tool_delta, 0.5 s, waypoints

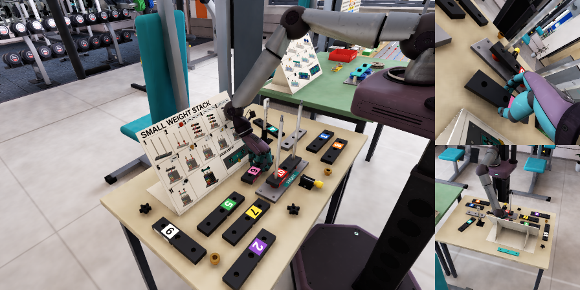R 130 616 760, -4 99 -12, 81 -3 -59, 40, tips 15 17 124, 23 72 125, 7 72 125, -10 40 59, -21 40 53. Base. Camera 640, -3 56 83, 100 5 0

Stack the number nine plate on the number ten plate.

R496511471500500500485t504542486i498478493m498480492r500501498l500502497 B500500500
